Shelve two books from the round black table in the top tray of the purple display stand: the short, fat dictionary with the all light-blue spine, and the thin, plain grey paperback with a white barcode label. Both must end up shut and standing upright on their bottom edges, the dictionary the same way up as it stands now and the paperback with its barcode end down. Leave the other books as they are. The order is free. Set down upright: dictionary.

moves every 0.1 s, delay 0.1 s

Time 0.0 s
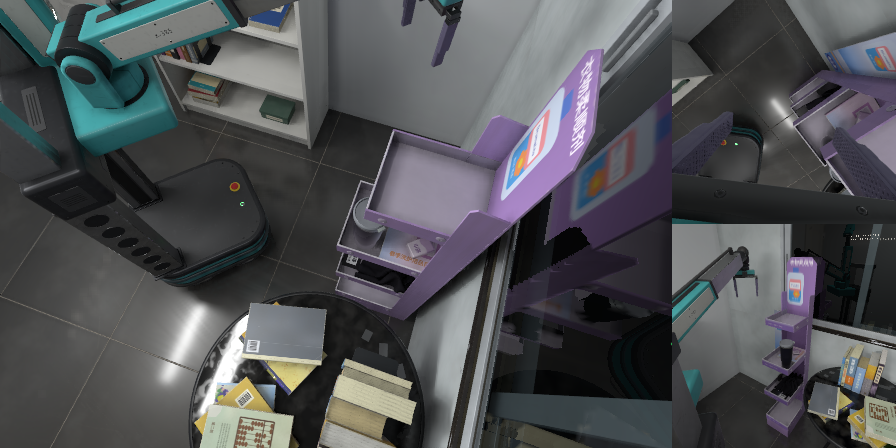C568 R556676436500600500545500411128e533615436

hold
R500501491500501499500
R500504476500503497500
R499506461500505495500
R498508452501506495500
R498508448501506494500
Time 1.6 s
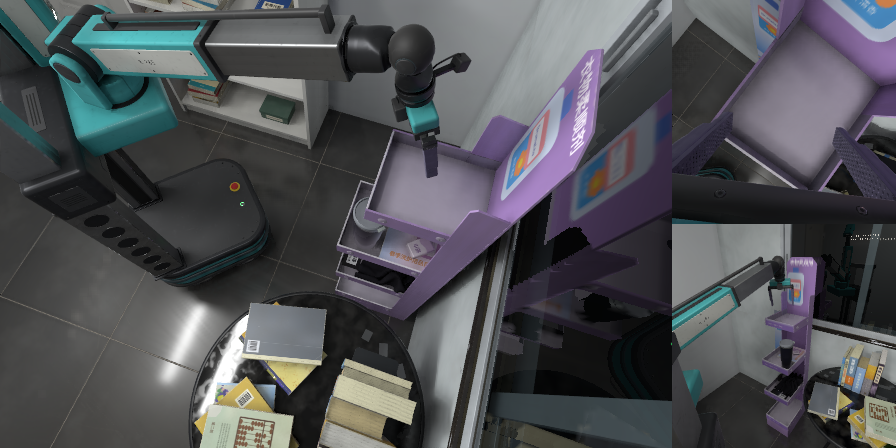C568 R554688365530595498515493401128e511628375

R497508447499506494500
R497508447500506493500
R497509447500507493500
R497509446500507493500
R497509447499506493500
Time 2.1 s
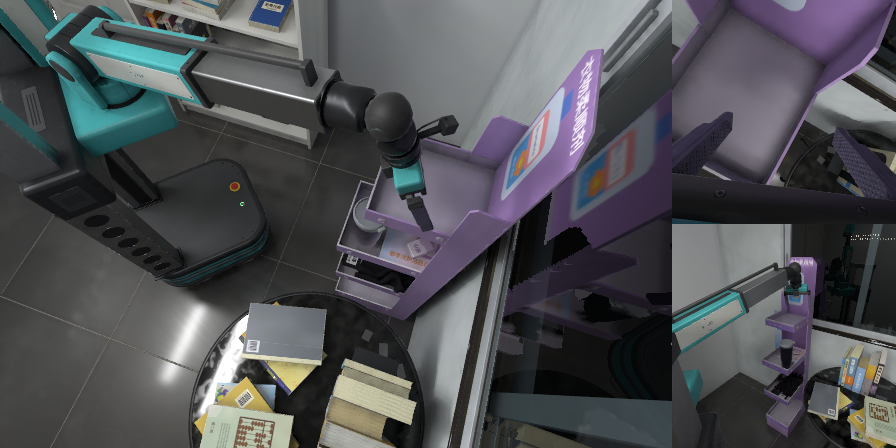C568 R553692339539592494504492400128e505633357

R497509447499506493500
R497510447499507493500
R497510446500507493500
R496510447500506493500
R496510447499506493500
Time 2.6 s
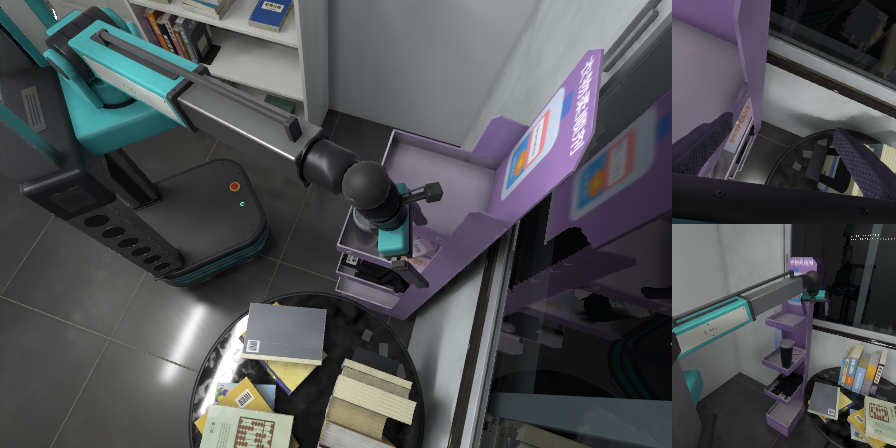C568 R552698308551586489490493401128e497643331

R497510447499507493500
R497511447500507493500
R497512446500507493500
R496511447499506493500
R496511448499506493500
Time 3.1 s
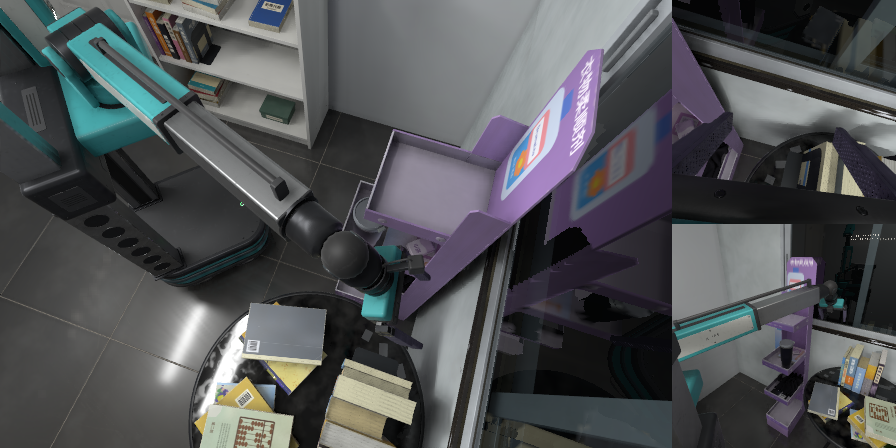C568 R551703282559579483479495402128e492650313

R496512447500507493500
R497512446500507493500
R497512447499506493500
R496511447499506493500
R496511453500506494500
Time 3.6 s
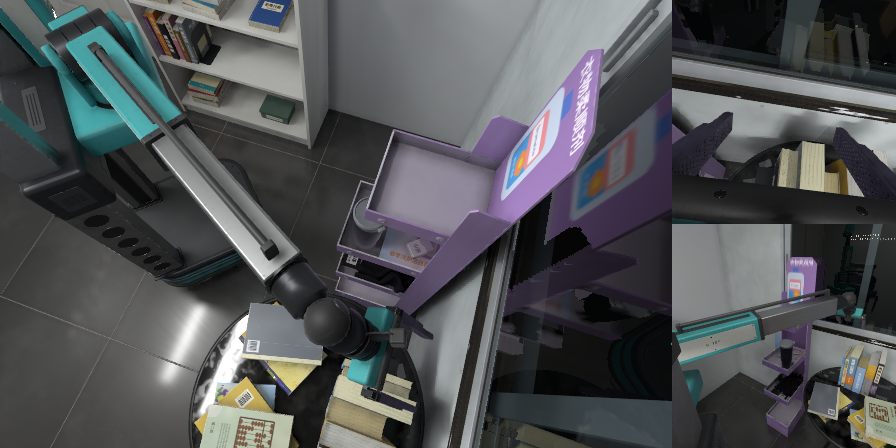C568 R549709254566571476468498405128e487660292

R497509461500505495500
R498505475499503497500
R499502489499502498500
hold
hold
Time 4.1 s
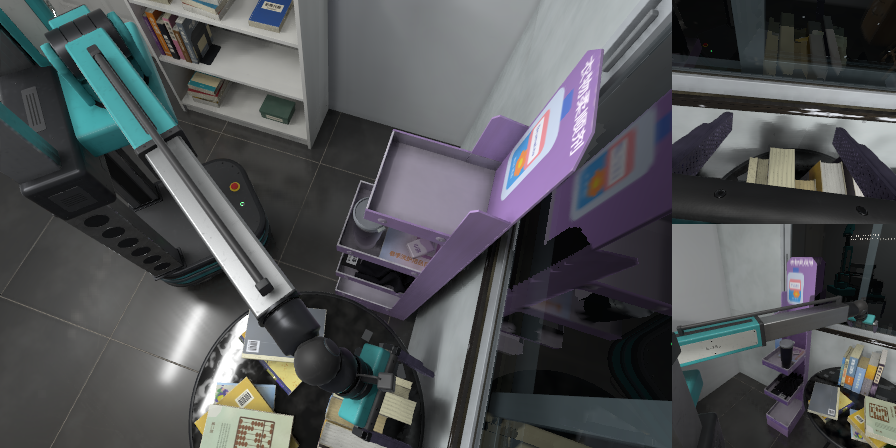C568 R548713239569567472462500408128e485667279

hold
R500502501
R500509501e500509500
R500517500e500517499
R501522500e501522499
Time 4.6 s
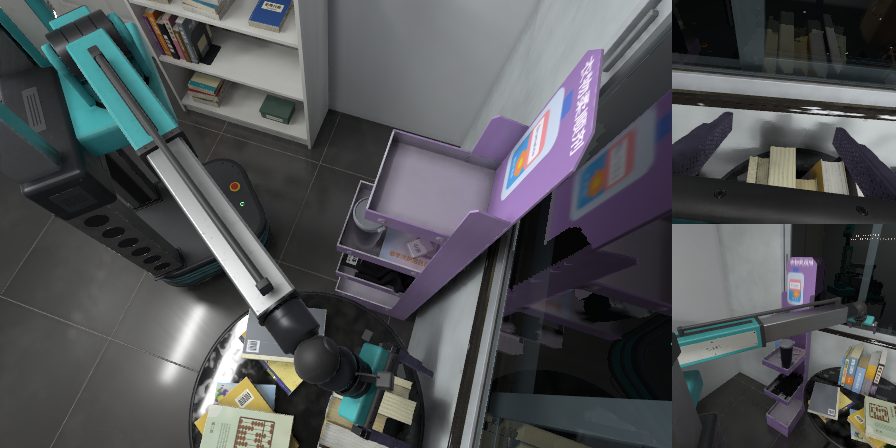C568 R548717240569567471461500408128e485671279

R500520500e500520500
R500519500e501520499
R500519500e500519500
R500518500e501518499
R500512500e501513499
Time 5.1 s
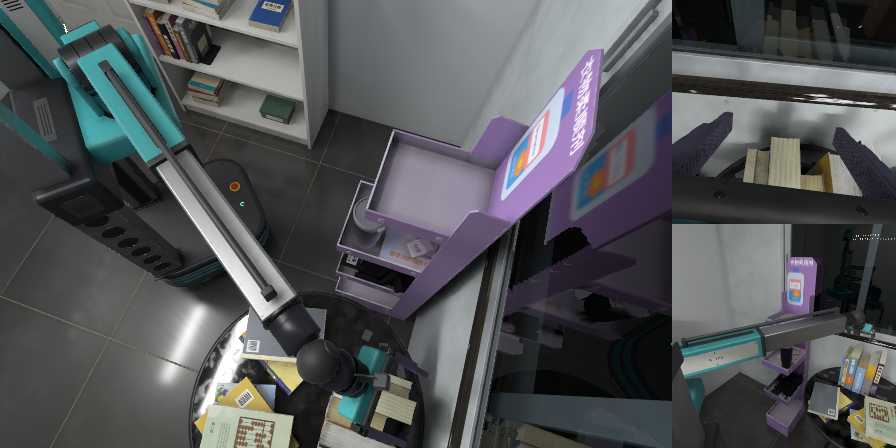C568 R548726239569567471461500408128e485680279

R500514500e500515499
R500519500e500519500
R500518500e500518500
R501511500e500511500
R500503501e500504500
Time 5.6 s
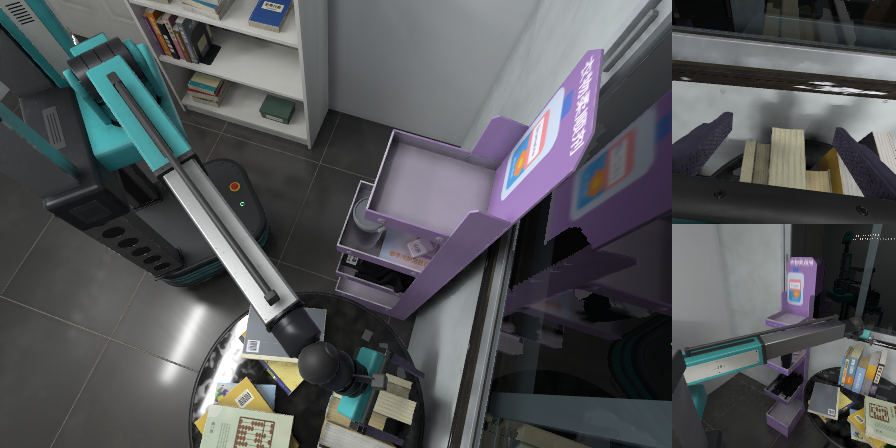C568 R548735239569567471461500408128e485689279

hold
Re500501500
hold
hold
R504515502
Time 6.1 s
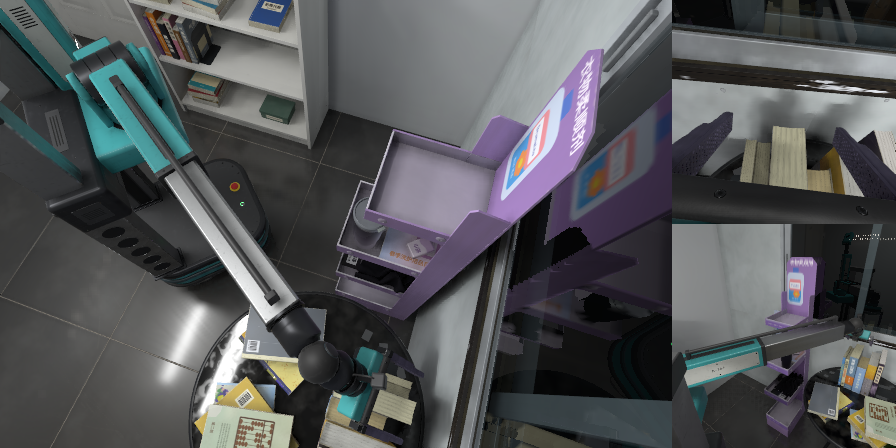C568 R548735240569567471461500408128e485689279

R507531504500499501500
R506539504
R503538502
R500533501
R497527502
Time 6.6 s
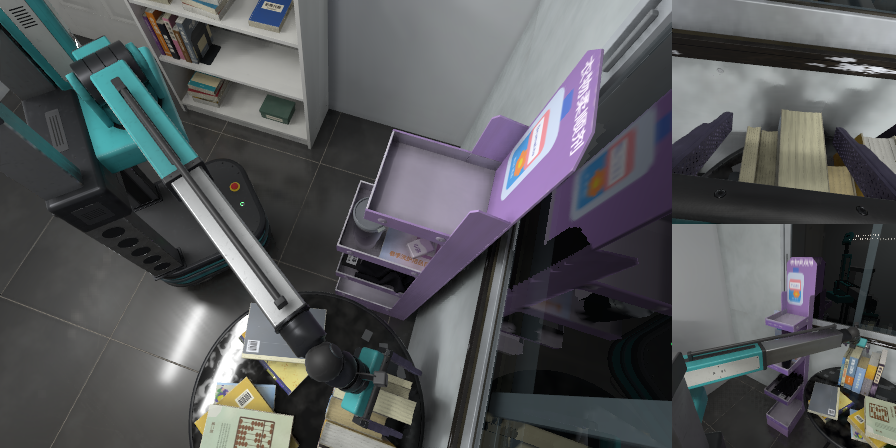C568 R550753241568567472462500407128e487705280

R491515503
R485506505
R480501507
R475501508
R473502509
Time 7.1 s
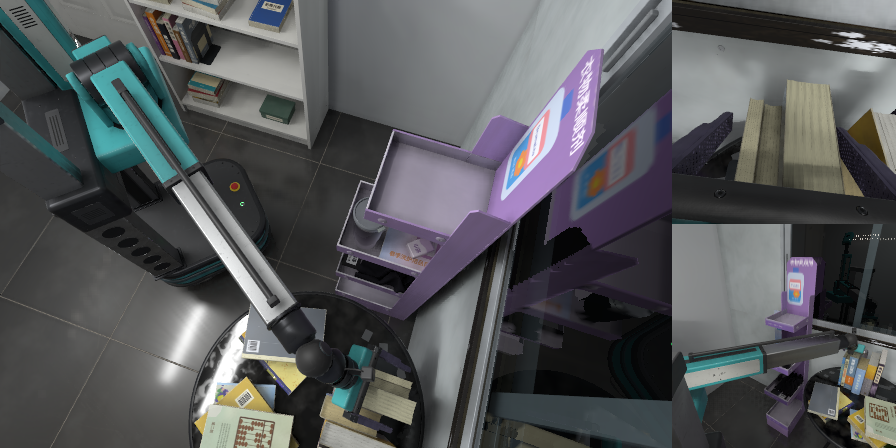C568 R544756243569567472463499407128e482708282

R473502509
R473503509
R474503508
R481502506
R489501503
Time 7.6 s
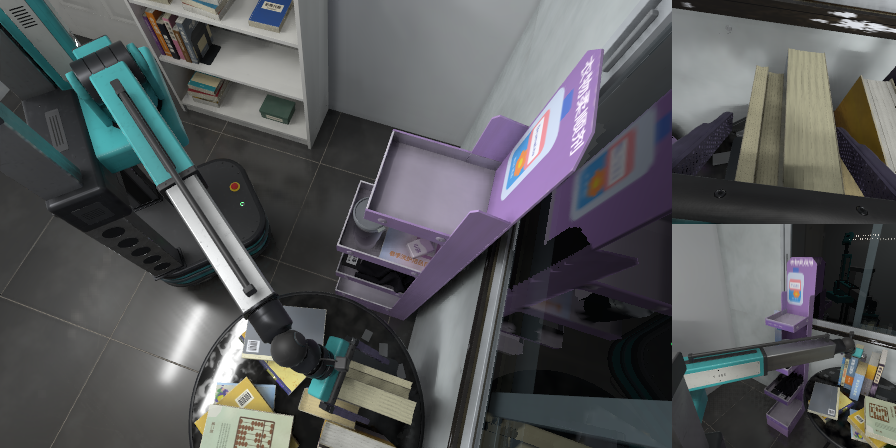C568 R532756247569567472463499407128e470708287

R495493501
R497482500
R493466501
R487458503501500501487
R477463499503499506500
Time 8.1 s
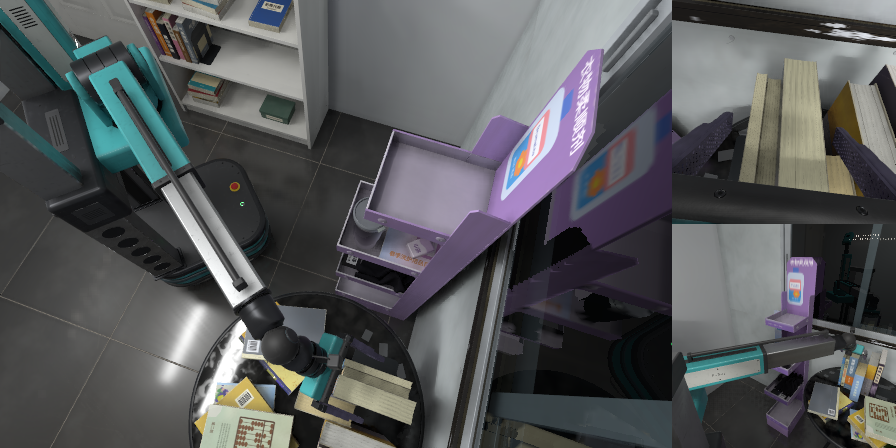C568 R528746248568567472462500407128e466701288

R470477494505498512473
R466489490506498516500
R465497488507498518485
R466499487507498518500
R467499487507497517491
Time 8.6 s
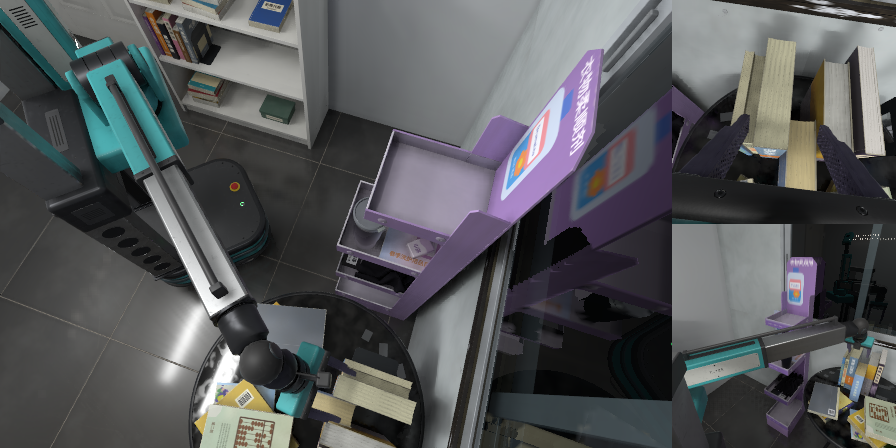C568 R510738243548586482466500406087e463680277

R471499489506498515500
R477499492505498512500
R487500496503499507500
R496500498501500503500
R500500500
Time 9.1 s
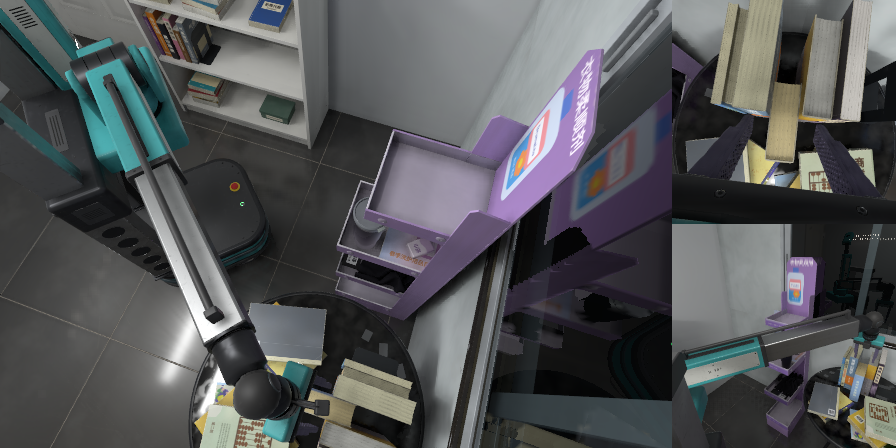C568 R500737239532594490468500405078e464674268

hold
hold
hold
R501513500
R501528500
R502540500
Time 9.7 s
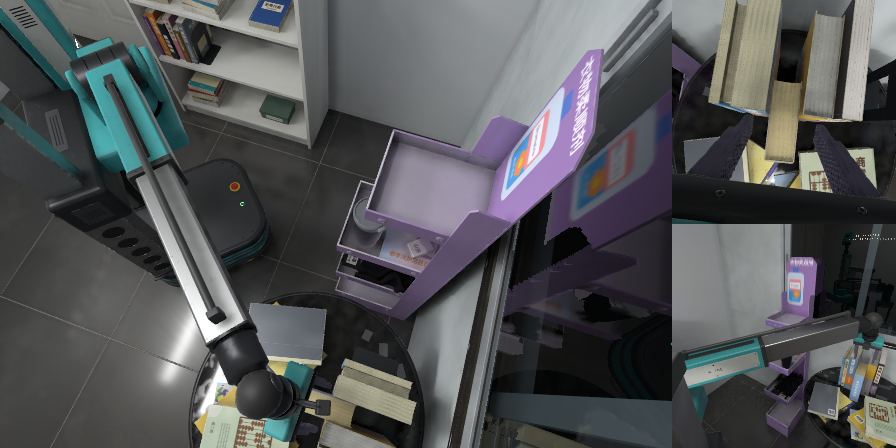C568 R500741239532594490468500405078e464676268

R502544500
R501543500
R500538500
R500535500
R500534500
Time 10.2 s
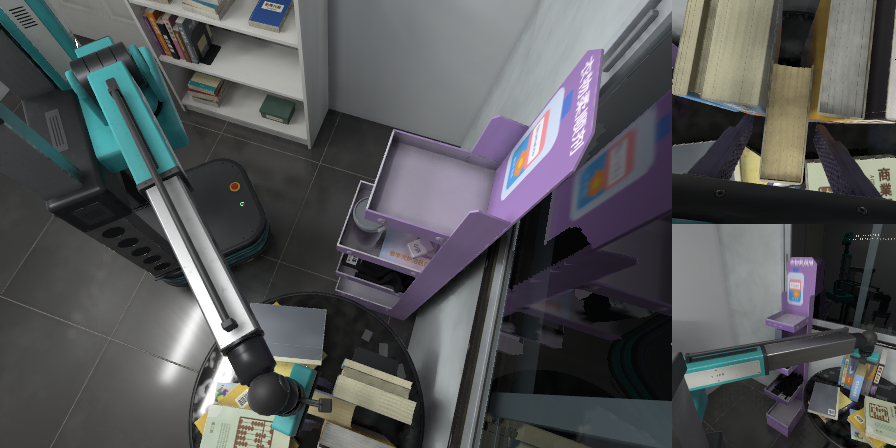C568 R500764239532594490468500405078e465698268

R500531500
R500527501
R500515500
hold
R500500500
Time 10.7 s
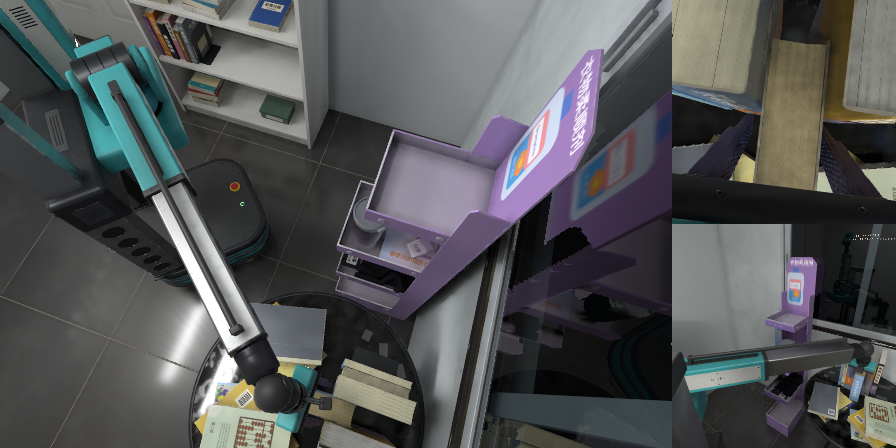C568 R501775239532594490468500405078e465708268

R500500500500500500460
R500500500500500500460
R500500500500500500460
hold
R500500500500500500460
R501500501500500500490
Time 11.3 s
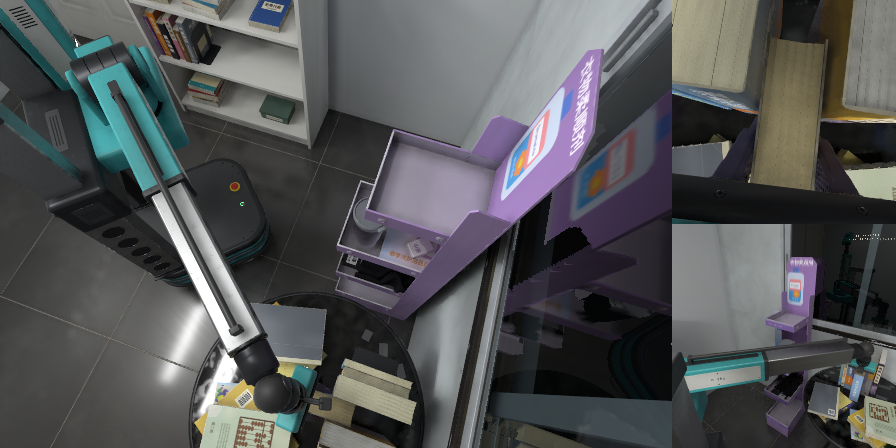C568 R500775239532594490468500405051e465708268

R501500501500500500490
R501500501500500500490
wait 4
R500488500
R500474501
R499457501
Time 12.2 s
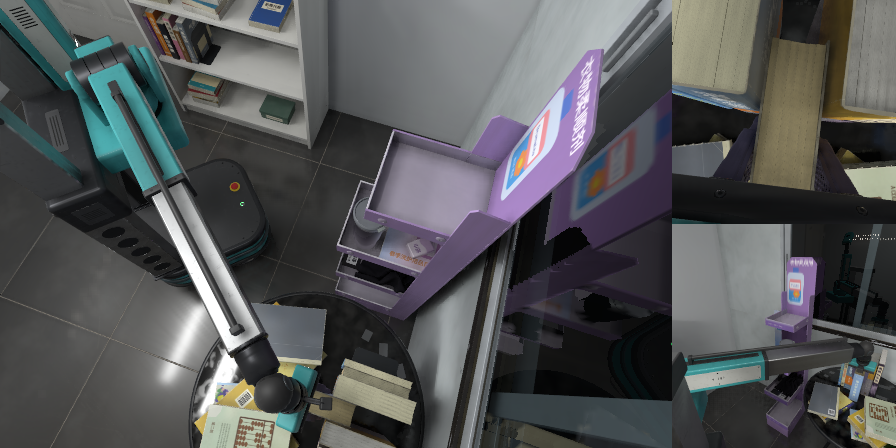C568 R500773239531594490468500405050e465707268

R495447502
R493445502
R493446502
R493446503
R491446503
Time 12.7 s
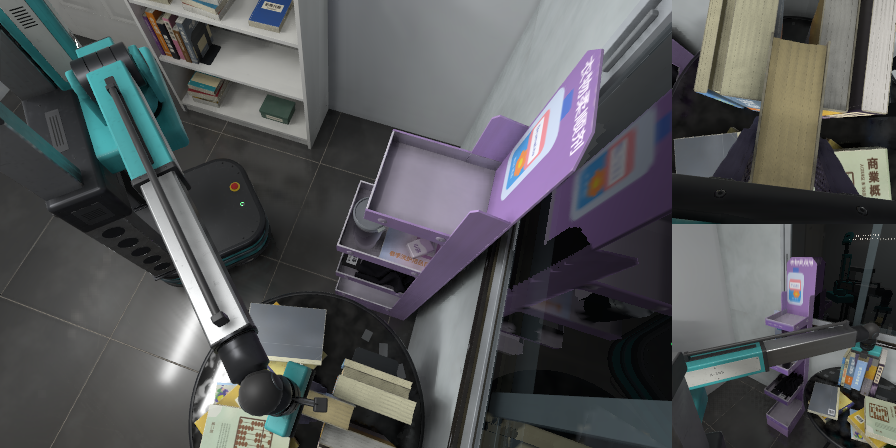C568 R497745240532594490469501405050e462681269

R490445504
R489444504
R489444504
R490444504
R492445505499501499500
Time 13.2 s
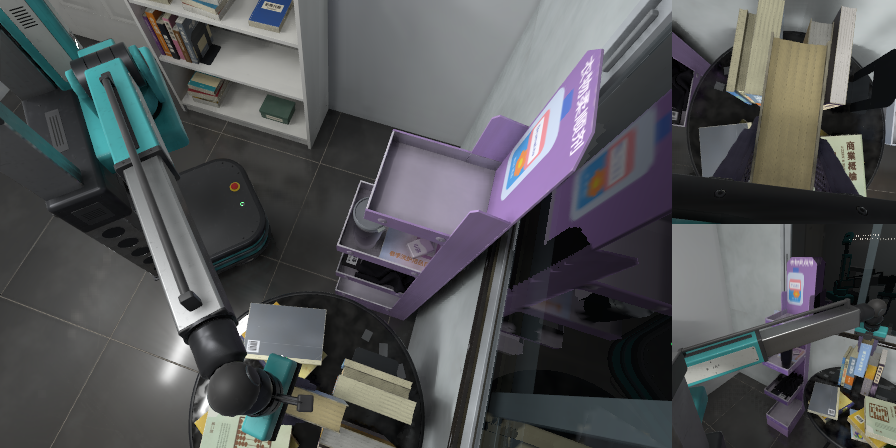C568 R492717242532594490468501405050e457656270

R495446509
R505450517498501500500
R516455525498502500500
R524463533498502500500
R527471538499501500500
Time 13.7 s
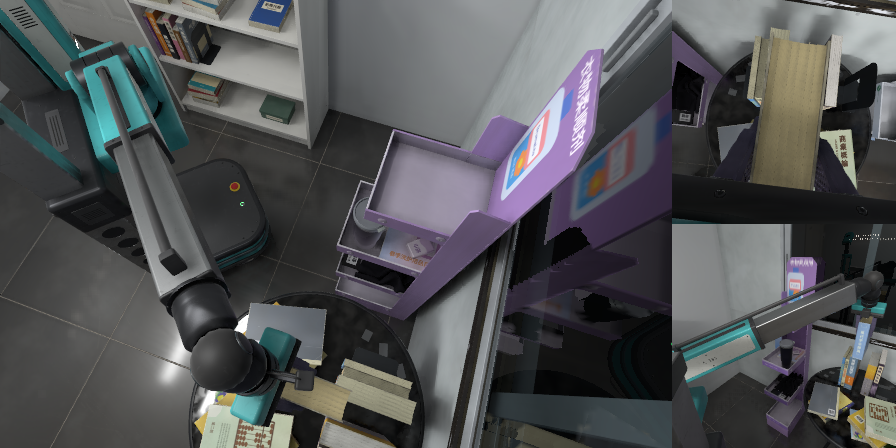C568 R495695250531594487466498406050e459638278

R528476541500500501500
R529480542
R529482543501499500500
R528485544501499500500
R528485544500499501500
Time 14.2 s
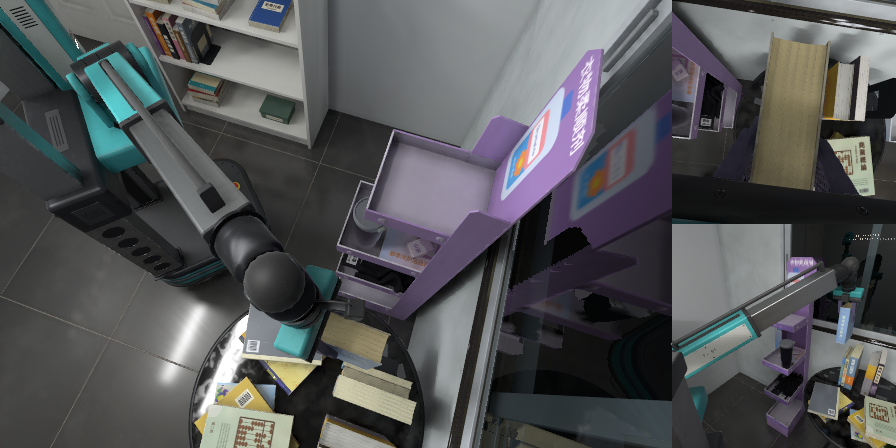C568 R510685272528595488466498406050e474628297

R528485546
R527486546501499500500
R525486546
R525486546
R525486548500499500500
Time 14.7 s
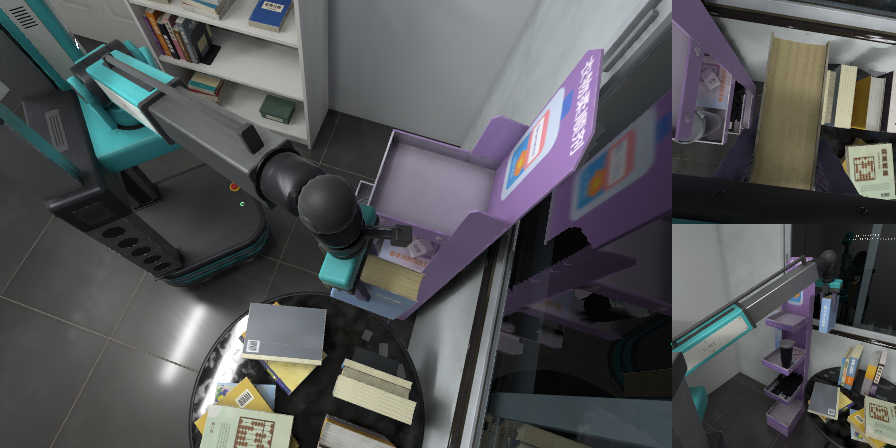C568 R524679296527596488467498406050e487623318

R524487548
R524487547
R524486547501499499500
R524486548
R524487548500499499500
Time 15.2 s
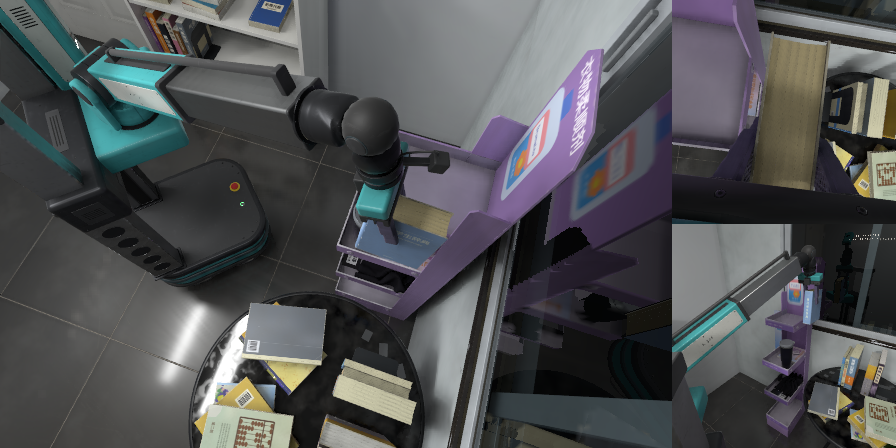C568 R537674322526596489468498405050e499618340

R524488547
R525489547500499498500
R527491546500499497500
R528493544500500497500
R528495541
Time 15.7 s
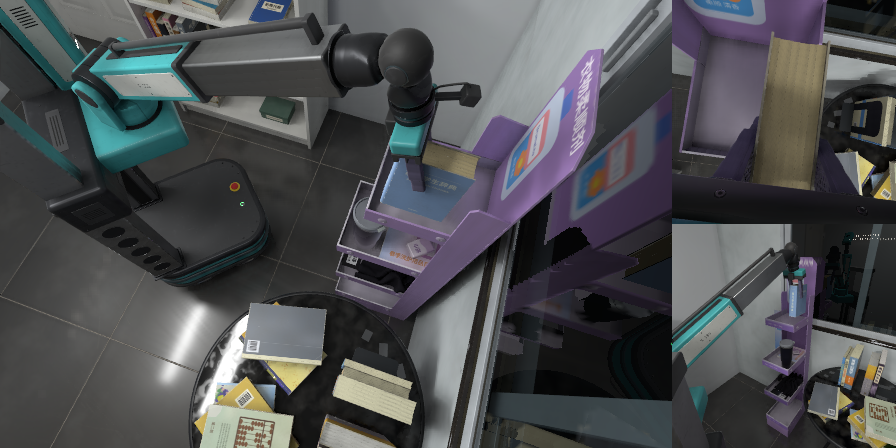C568 R552670349529595489469499405050e512614366

R527498535500500498500
R526501530500500497500
R525503525
R523505522500500498500
R521506518500500498500
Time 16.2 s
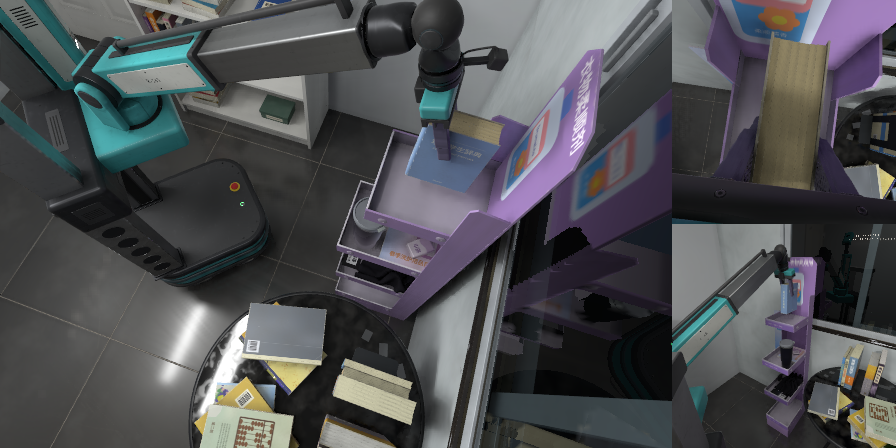C568 R566672365531595489468499405050e523617379

R518505516
R511501509
hold
R499497500
hold
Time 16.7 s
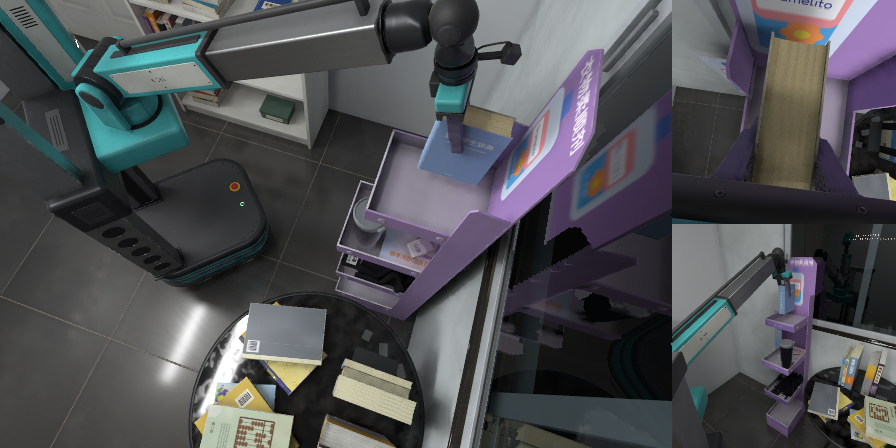C568 R571675369531594489468500405050e528619383

hold
R499496501500500499500
R500502501
R502514502
R503524502
R502526502
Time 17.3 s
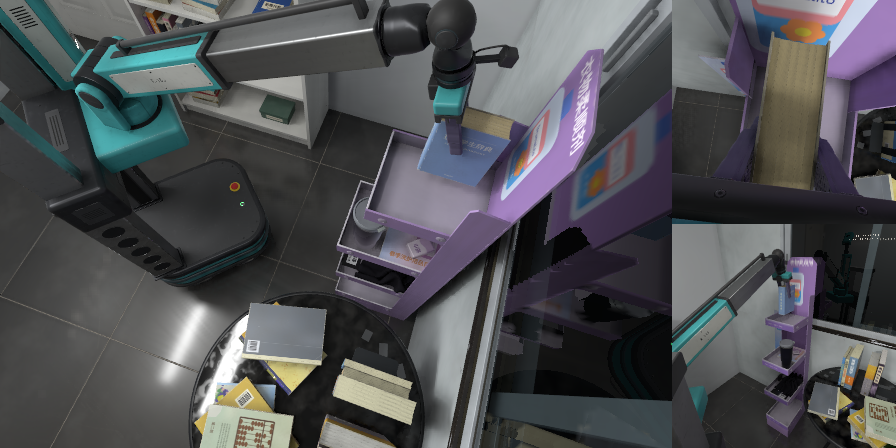C568 R572678369532594490468500405050e527622383

R501521502
R500515502
R499509501
R499507500
R499504500
